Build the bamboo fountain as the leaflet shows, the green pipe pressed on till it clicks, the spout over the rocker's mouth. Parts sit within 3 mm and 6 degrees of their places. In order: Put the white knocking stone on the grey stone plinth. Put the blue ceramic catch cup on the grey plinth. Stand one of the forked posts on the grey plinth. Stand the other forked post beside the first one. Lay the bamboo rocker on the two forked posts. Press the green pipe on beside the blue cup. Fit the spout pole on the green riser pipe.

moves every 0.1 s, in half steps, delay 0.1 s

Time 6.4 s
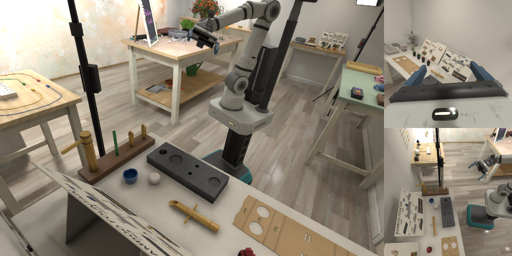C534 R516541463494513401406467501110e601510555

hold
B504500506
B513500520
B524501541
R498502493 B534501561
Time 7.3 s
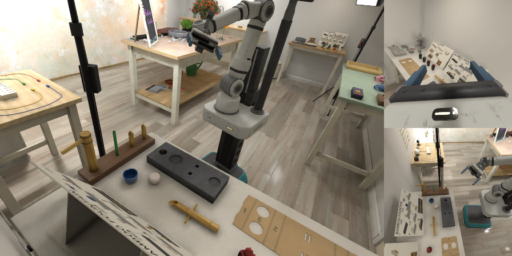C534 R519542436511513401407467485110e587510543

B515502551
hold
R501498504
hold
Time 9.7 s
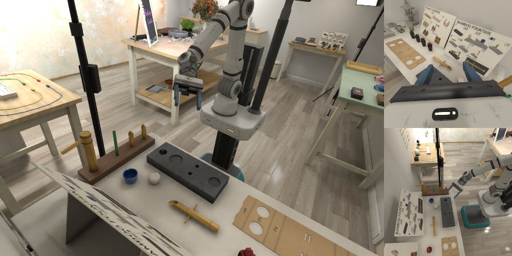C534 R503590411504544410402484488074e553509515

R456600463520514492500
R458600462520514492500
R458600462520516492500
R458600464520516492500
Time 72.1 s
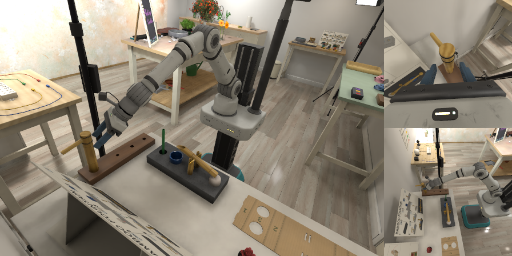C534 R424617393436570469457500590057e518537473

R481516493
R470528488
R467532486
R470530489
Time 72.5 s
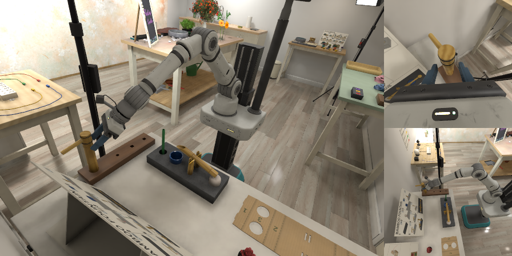C534 R420621391435570470458500591052e514543470

R477522492
R487510495
hold
hold
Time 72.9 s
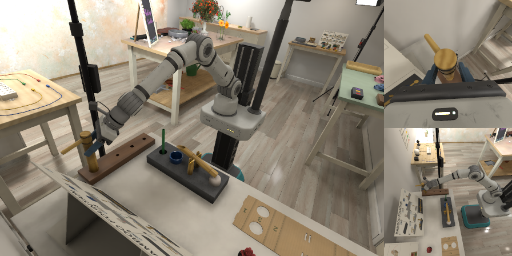C534 R416625389435570470458500591052e512546469

hold
hold
R500500500499500502470
hold
hold
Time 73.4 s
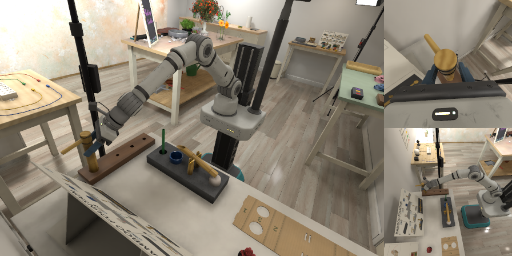C534 R416625389434569470458500591051e512546469

hold
hold
hold
hold
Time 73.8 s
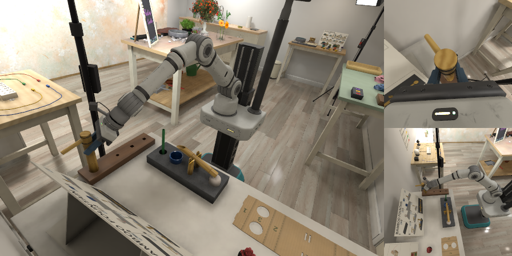C534 R416625389434569469458500591033e512546469

hold
R502486501
R502472501
R502446501497498501500
R506432502497496503500
R520430509497486509500
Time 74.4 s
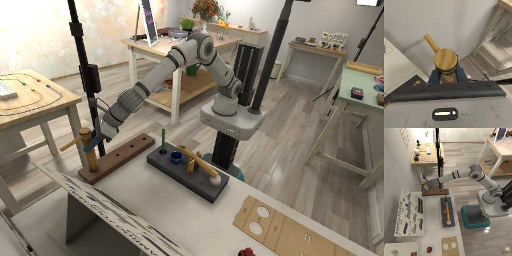C534 R416618389434568468457501590033e514542471

R537438515497474516500
R550452520496466518500
R554460521497464516500
R555468519498464512500
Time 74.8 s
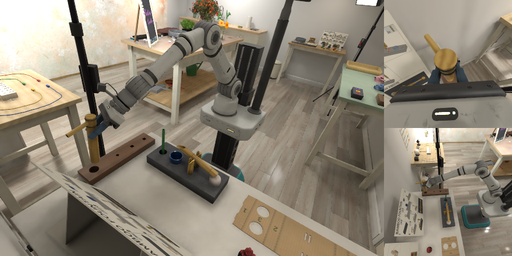C534 R424606392434560455442497581033e521531480

R557468520497462509500
R558470522495462509500
R558470522495462507500
R558470521496462505500
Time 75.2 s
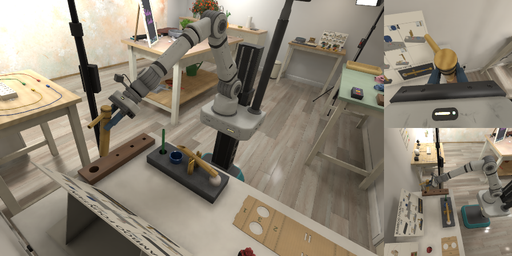C534 R434600396442555440425494566033e526524488

R560472521497460503500
R560472523497460503500
R560472523499460502500
R558470522500460500500
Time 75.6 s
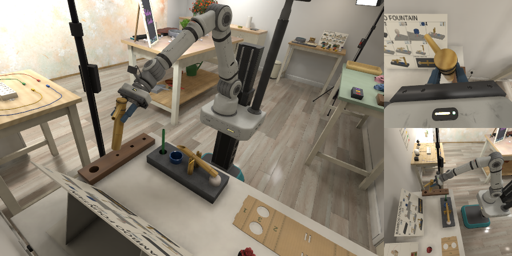C534 R448594401461552423409492541033e532517498

R557470524500460500500
R557470524502460501500
R557472524504460499500
R558472522506460500500
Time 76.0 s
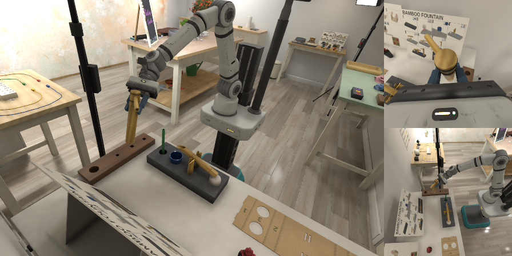C534 R460588406483552416401491514033e535515504

R555474524509462499500
R553472525509462499500
R553472525511462500500
R551476524513462500500
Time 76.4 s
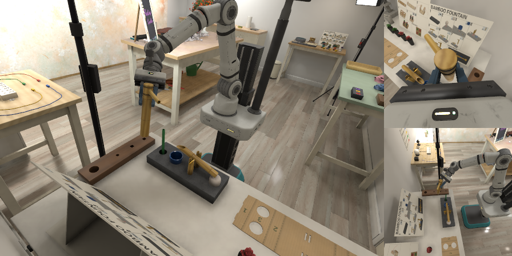C534 R470584410503557418401492490033e537513507

R548478525517464500500
R545486524517468500500
R537496521516472497500
R525512513512482496500
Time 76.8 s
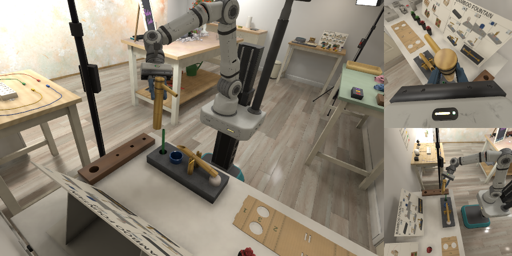C534 R482580416524566429407495463033e539513508

R511520506508490494500
R504516501
hold
hold
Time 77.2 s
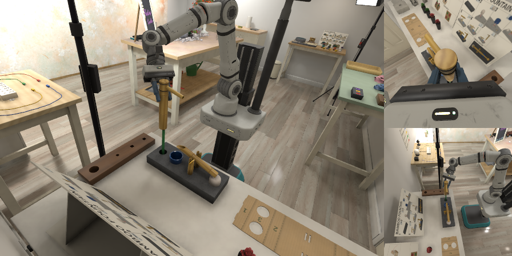C534 R484583417531569434410500457033e537513507

hold
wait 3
R502500501
R503504503
R505508504502498501500
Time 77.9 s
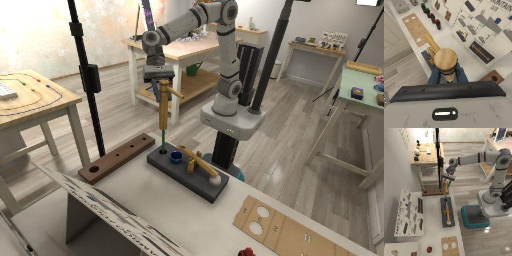C534 R484583417531569434410500457033e537513507

R503508503
R503510503
R503510503
R501510503
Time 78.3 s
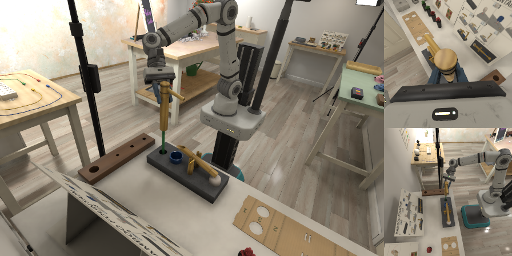C534 R485585418531569435410500457033e537513507

R500510500
R500510500
R500510500
R502506501
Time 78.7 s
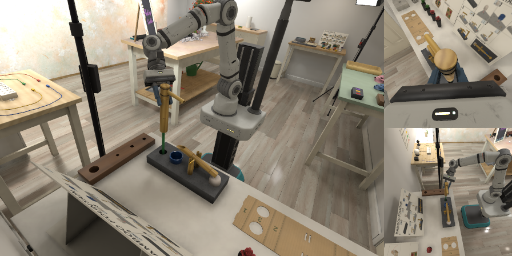C534 R485587418531569435410500457033e536514506

R500504500
hold
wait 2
R502508501
R502520501
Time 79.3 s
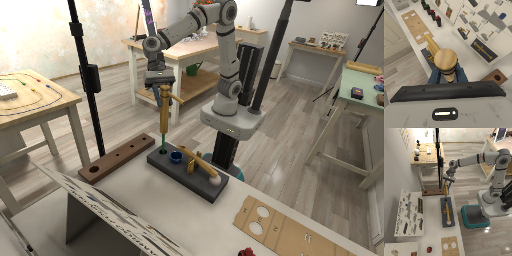C534 R485588418531569435410500457033e536514506

R500542500
R500558500
R499570502
R499572502
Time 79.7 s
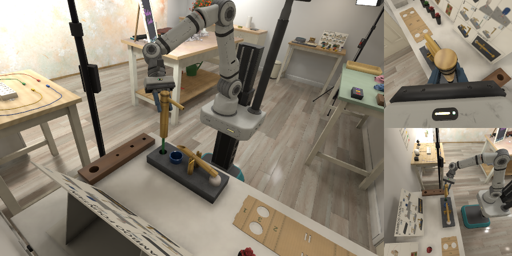C534 R485597418531569435410500457033e533516503

R499570502
R502566501
R500550500
R502532501
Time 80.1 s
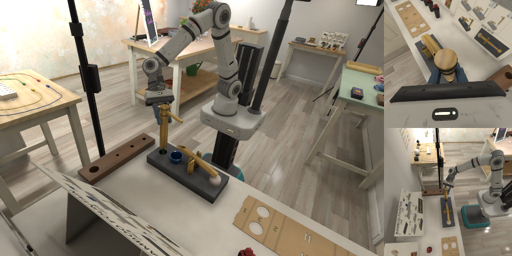C534 R485611418531569435410500457033e528519500

R499514502
hold
hold
hold
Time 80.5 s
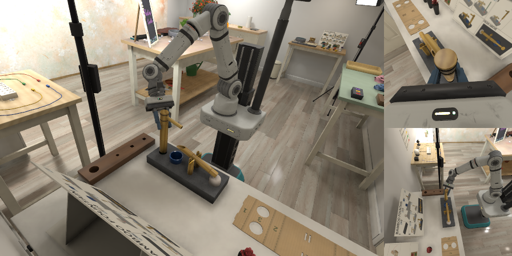C534 R485614418531569435410500457033e527519499

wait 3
R500502500
R500506500502500501500
R500510500
R500510500
R500510500
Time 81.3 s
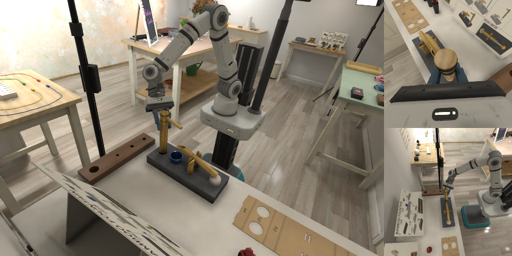C534 R485616418531570436410500457033e526520499

R499510502
R499510502
R500510500
R500510500
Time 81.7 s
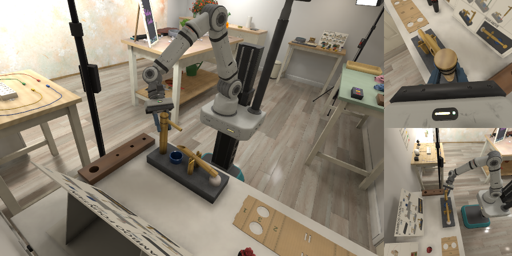C534 R485618418531570435410500457033e526520498

R500512500
R500512500
R500510500
R500510500
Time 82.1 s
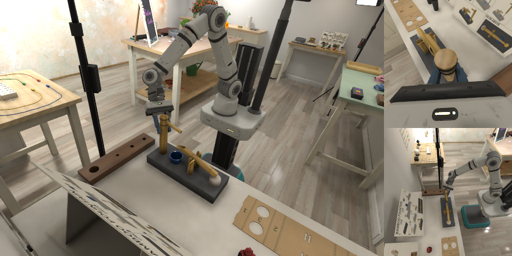C534 R485620418531570435410500457033e524521497

R501510503
R501510503
R500510500
R500510500
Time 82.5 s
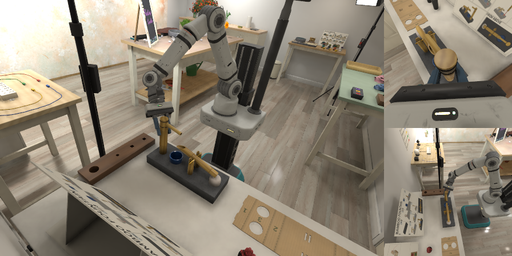C534 R485622418531570435410499457033e523522497

R500508500
hold
R500502500
hold
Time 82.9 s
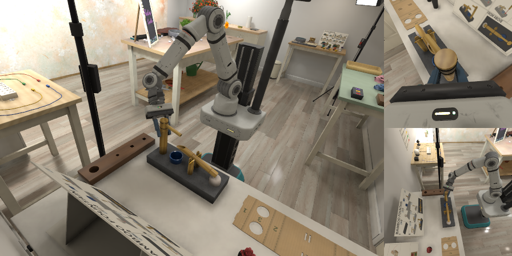C534 R485624418531570435410500457033e523522496

hold
R500500500
hold
hold
hold
R500500500500500500513
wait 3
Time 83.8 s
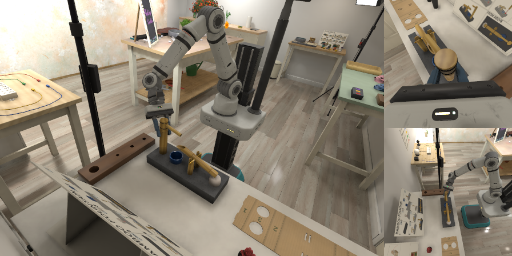C534 R485624418531570435410500457044e523522496

hold
hold
hold
hold
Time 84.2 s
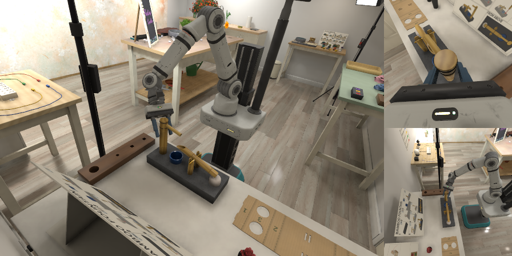C534 R485624418531570435410500457046e523522496

R497494508500500500524
R492484516
R485468531
R478452543
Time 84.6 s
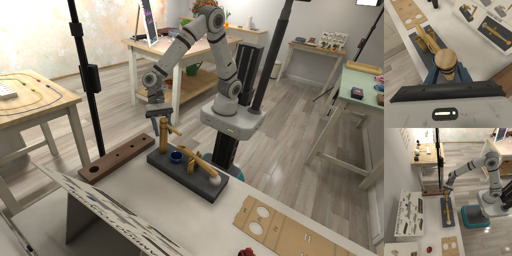C534 R484622420531570435410500457051e524521499

R475436553
R473426558
R475428553
R478436543
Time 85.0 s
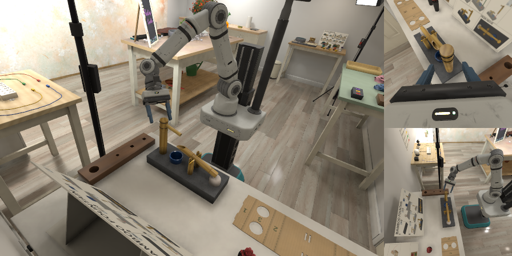C534 R479611429531570435410500457070e527517505

R483454530
R489470519
R495486509
hold
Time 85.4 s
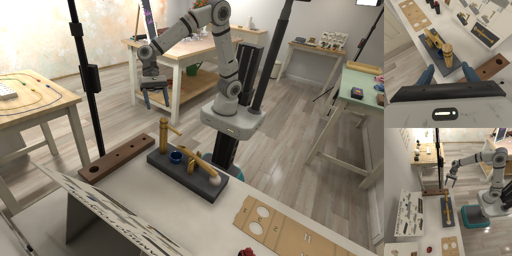C534 R476601436531570435410500457070e530515510

hold
hold
hold
hold
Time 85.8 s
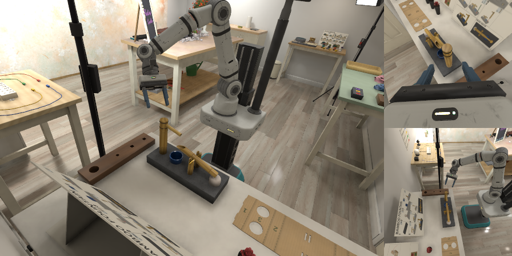C534 R476600437531570435410500457070e530515510

hold
hold
hold
hold
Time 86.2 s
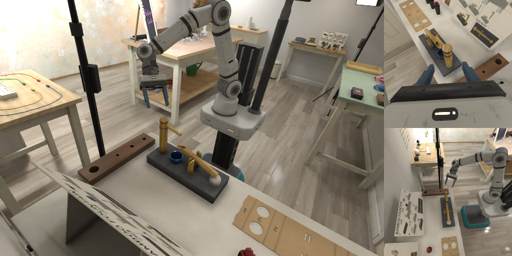C534 R476600437531570435410500457070e530515510

done
